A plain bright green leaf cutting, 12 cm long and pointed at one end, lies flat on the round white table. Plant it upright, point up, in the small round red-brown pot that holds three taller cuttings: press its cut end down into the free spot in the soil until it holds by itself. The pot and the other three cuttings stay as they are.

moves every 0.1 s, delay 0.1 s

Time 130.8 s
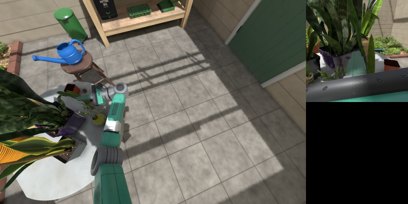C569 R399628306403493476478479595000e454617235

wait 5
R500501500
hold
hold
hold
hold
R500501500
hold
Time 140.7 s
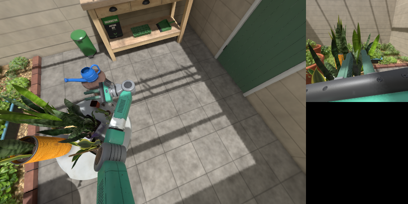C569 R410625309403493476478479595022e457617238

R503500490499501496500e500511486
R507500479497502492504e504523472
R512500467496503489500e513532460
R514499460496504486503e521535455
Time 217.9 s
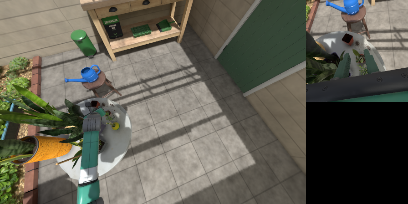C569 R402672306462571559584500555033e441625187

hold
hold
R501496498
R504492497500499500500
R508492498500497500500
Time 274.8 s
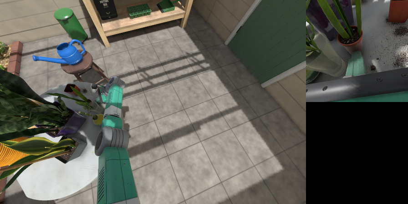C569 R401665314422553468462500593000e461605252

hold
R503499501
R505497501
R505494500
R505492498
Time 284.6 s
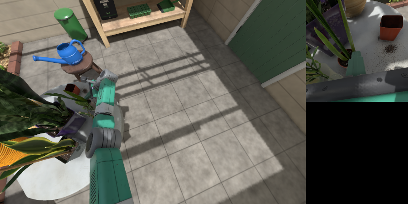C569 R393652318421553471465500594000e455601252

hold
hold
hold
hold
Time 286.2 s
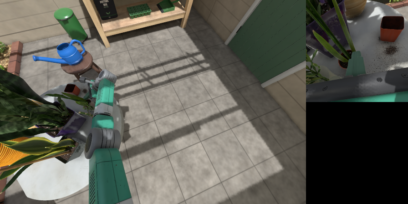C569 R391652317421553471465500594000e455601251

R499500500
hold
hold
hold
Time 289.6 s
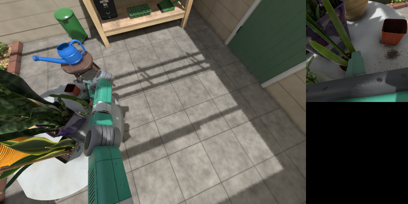C569 R388652316421553469463500593000e455598254

R501500500
R502500501
hold
R502499501
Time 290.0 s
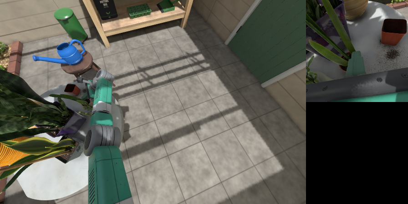C569 R388652317421553469463500593000e455598254

R502499501
R503499502
R507495504500501500500
R512490507500502500510
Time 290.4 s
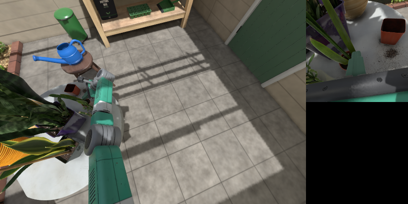C569 R389651317421553469463500593000e456598254

R515482508500502500509e499506496
R516475508500502500517
R513470506500502499500
R509467504500502499508
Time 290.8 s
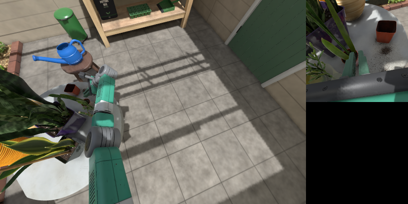C569 R395644320421554472466500594018e455600252

R505465502500502499500
R504465500500501499507
R502465497
R501467497500500499504e493494498
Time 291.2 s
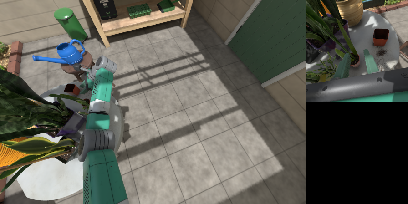C569 R398631321421555474469500595033e450598250

R500471497
R501476497
R500482498e499498501
R500488499e503501502
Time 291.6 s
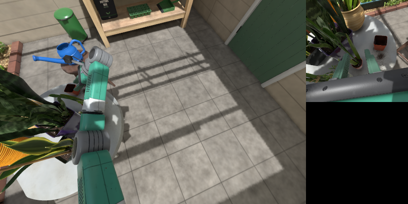C569 R399617320421556475469500595037e447596249

R501495499
hold
hold
hold
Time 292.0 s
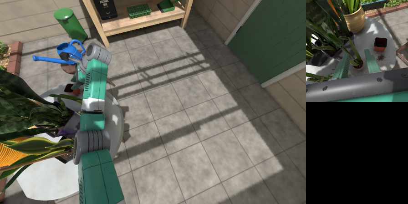C569 R399614320421556474469500595037e447596250

hold
R500497500
R500491500e500491500
R500484500e501484500
R500482501e501481500
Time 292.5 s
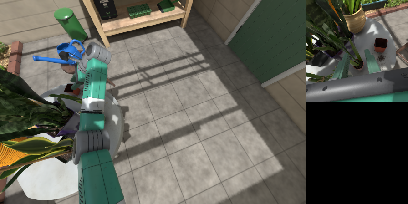C569 R399613320421556474469500595037e447596250

R500486500e500485500
hold
hold
R500500500
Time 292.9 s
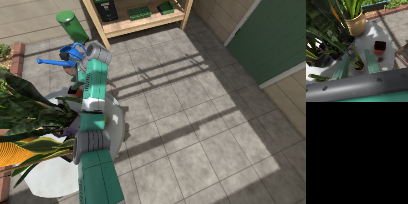C569 R399614320421556474469500595037e447596250

hold
hold
hold
R495501498499500503500
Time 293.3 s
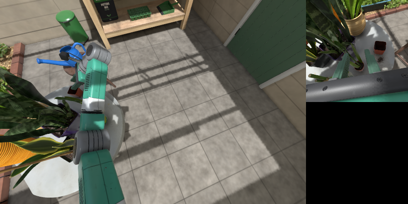C569 R399614320421556474469500595037e447596250

R489503497498500506496
R484504495497500509500
R481504494497500511493
R479505494496500512500
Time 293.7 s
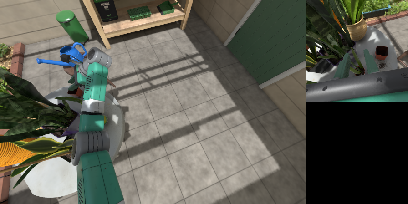C569 R394615318416547472469500595029e447597249

R479506494496500512500
R480507493496500511500
R480509492497500510500
R482510493497500508500
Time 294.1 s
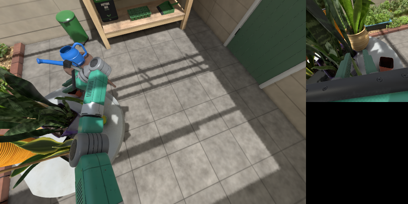C569 R385618315410531470468500595029e445597247

R486509494498500506500
R491506496499501505500
R494505497
hold
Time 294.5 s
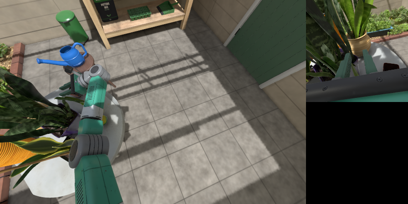C569 R379621313407522470469500595029e445599246

R498500500500500501500
hold
hold
hold
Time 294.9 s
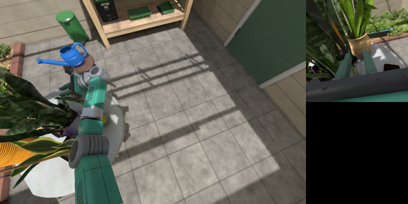C569 R379622313407521470469500595029e445599246

R500501500
R500502499
R501503499
hold
R500501500
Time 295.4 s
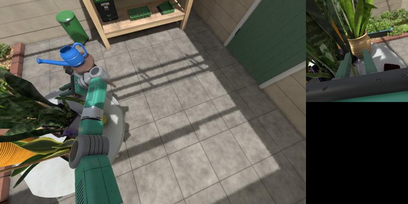C569 R379622313407521470469500595029e445599245

hold
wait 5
R500501500
hold
hold
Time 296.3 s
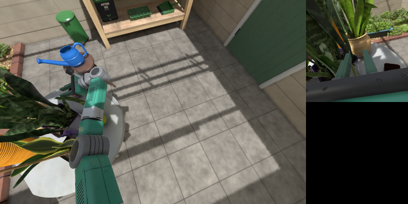C569 R379623313407521470469500595029e445599246

hold
hold
hold
hold
hold
R500501500
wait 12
R500501500
hold
hold
hold
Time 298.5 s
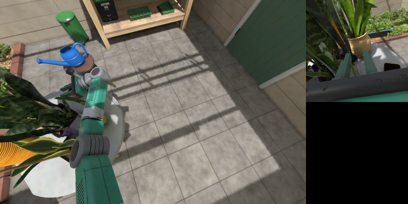C569 R379623313407521470469500595029e445599246

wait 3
R501501500
R502500500
R502500501
R502500501
R502500501
R503500501
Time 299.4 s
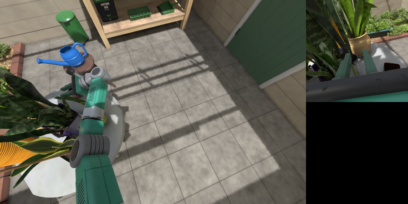C569 R379623313407521470469500595029e446599246

R503500501
R503500501
R502500501e504502502
R502501501
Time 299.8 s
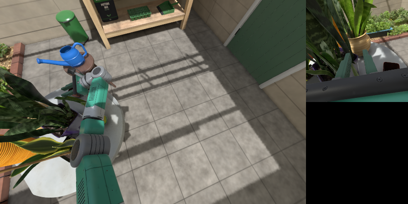C569 R380623313407521470469500595029e446599246

R502501501
R502501501
hold
hold
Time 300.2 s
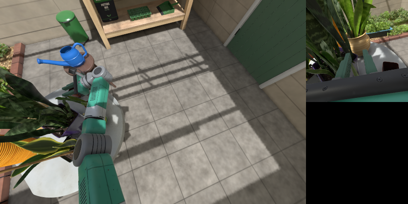C569 R381623314407521470469500595029e447600247

R500501499
hold
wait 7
R500500499
hold
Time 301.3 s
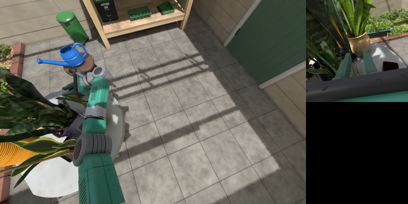C569 R381623314407521470469500595029e447600247

R500499500
R500498500
R500497500
R500497499
R500495499
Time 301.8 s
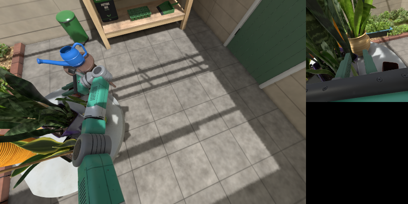C569 R381622314407521470469500595029e447600246

hold
hold
hold
R505498503
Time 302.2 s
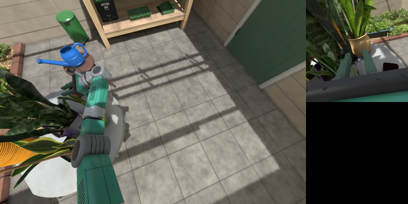C569 R381621314407521470469500595029e446600246

R511497505
R518499507500500498500
R521502506501500496507
R522505504502500494500
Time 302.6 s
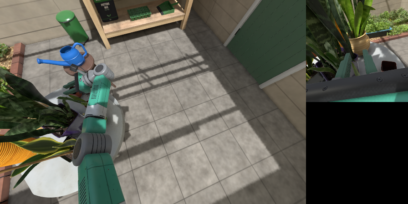C569 R386620315407522470469500595029e447600247

R523509503503500492512
R523513501503499491500
R521514500503499491505
R516514498502500492500e505510496
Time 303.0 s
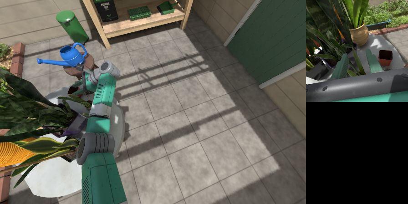C569 R395624317410533471469500595042e449601247

R511512497502500493500e504510495
R508510497502500495500
R506507498501500496500
R503504499
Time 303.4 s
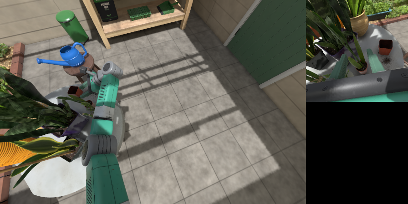C569 R400628316414542472469500595047e451605246

R501501499500500499503
R500500500
hold
hold
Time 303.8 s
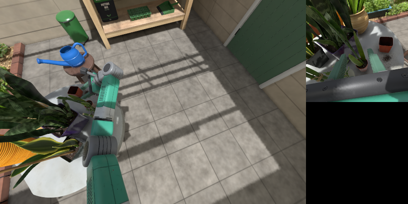C569 R402630315415544472469500595050e451606245

hold
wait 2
R499501500499500503497
R497502499497501505495
R497504498495502507500
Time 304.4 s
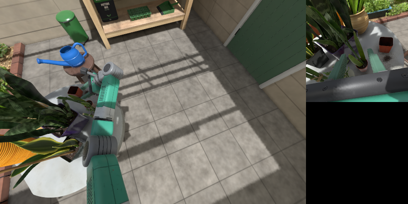C569 R402630315415544472469500595050e451605245

R496504498493502509500
R496504498493502510500
R496504499493502510495
R496505498493502509500
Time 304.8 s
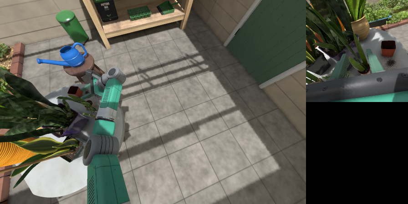C569 R400632315409529471471505596045e452606246

R496504498493502509500
R495504498493502509500
R492505497494502508500
R490505496495501506500
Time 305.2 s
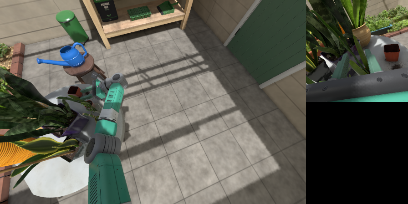C569 R398633314406516471473510596040e453607246

R489504495496501505500
R492502496497501503500
R494502497498500502500
hold
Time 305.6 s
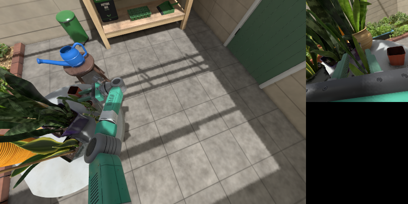C569 R394635312404505472473515595040e453607246

hold
hold
hold
hold
hold
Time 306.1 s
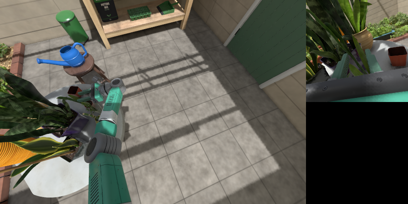C569 R393635312404504472473515595040e453607246

R500502500
R500504500e502506499
hold
hold
hold
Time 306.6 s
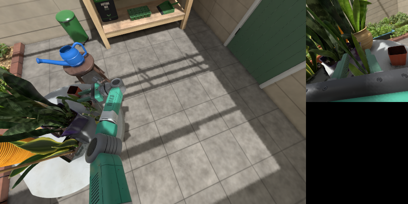C569 R393635312404504472473515595040e454607246

R500501500
hold
hold
hold
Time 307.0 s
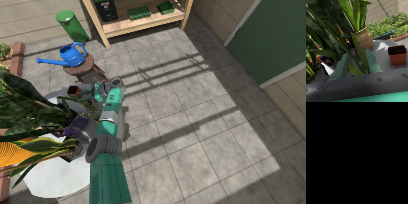C569 R393636312404504472473515595040e454608246

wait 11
R500501500
hold
R500500500
hold
hold
hold
hold
hold
hold
hold
hold
hold
R500501500
hold
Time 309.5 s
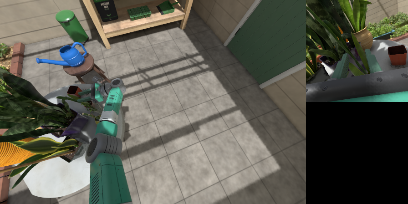C569 R393636312404504472473515595040e454608246

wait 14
R500501500
hold
R500500500
hold
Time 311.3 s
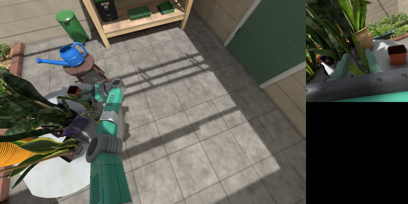C569 R393636312404504472473515595040e454608246

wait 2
R500498500
R500496500
R500496500
hold
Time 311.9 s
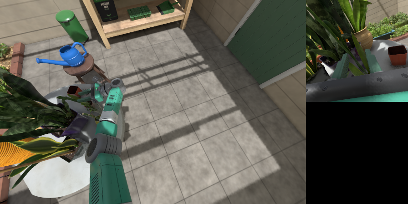C569 R393635312404504472473515595040e454607246

hold
R505499502
R510497505501500499500
R514493507504500496500
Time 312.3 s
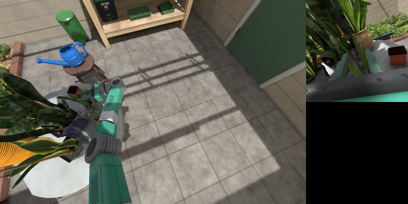C569 R394635312404504472473515595040e454607246

R514490507507500493500
R510491505508499491500
R506494503507498490504
R504496502507497490500
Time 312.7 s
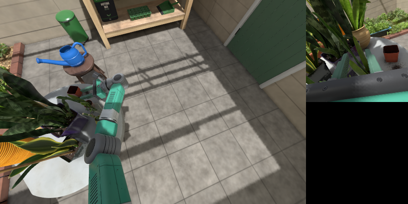C569 R399631315405515472474510596040e453607246

R503496501507497490503
R502497501507498490500
R502497501507498490500
R502498500506498492500
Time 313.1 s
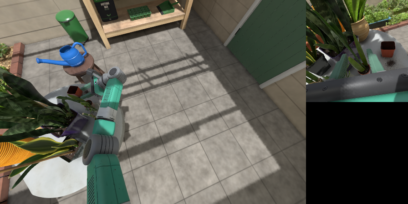C569 R401630315409529471471505596046e452606246

R502498500505498494503
R501499500503498495500
R501499501502499496500
hold
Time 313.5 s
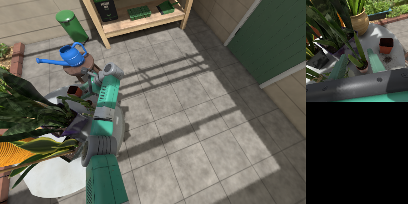C569 R401629315414542472469500595049e451605245

hold
hold
R500499500e503500500
R500496500e503497500
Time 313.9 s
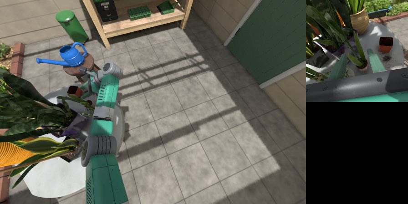C569 R402629316415544472469500595049e450605246

R500492500e501492500
R500487500e500487500
R500482500e500482500
R500479500e500479500
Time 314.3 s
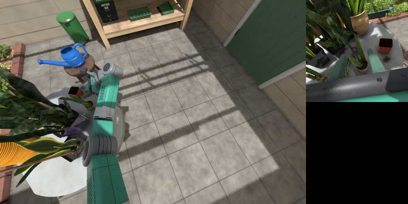C569 R402629316415544472469500595049e451605246

R500476500e499478500
R500474500e498478500
R500477500e499479500
R499479500e500479500
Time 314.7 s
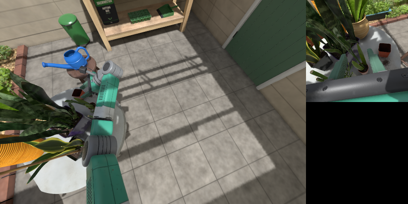C569 R402628316415544472469500595049e451605246

R500480500e500479500
R500481500e500480500
R500480500e500480500
R500480500e500480500
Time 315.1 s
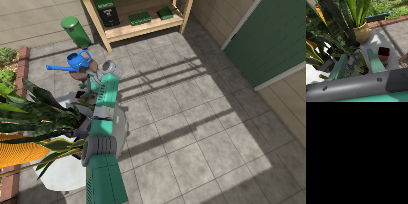C569 R402628316415544472469500595049e451604246

R500480500e500480500
R500481500e500480500
R500481500e500480500
R500480500e500480500
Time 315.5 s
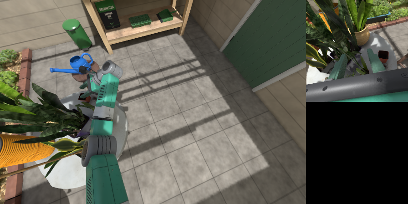C569 R402628316415544472469500595049e451605246

R500478500e500480500
R500479500e500480500
R500481500e500480500
R500481500e501480500
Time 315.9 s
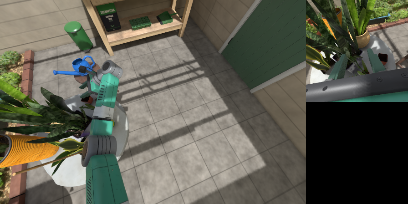C569 R402627316415544472469500595049e451605246

R500480500e500480500
R500480500e500480500
R499480500e500480500
R500480500e500480500
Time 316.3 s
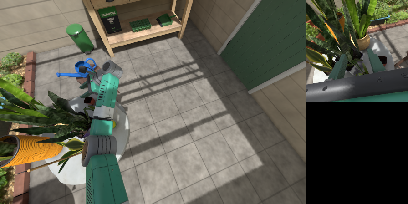C569 R402628316415544472469500595049e451604246

R500480500e500480500
R500480500e500480500
R500480500e500480500
R500480500e500480500
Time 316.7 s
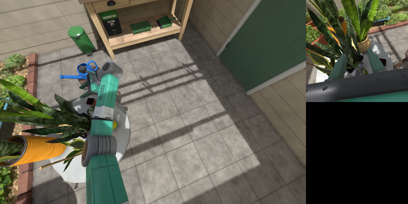C569 R401628316415544472469500595049e451605246

R500480500e500480500
R500481500e500480500
R500484500e501481500
R500488500e502484499
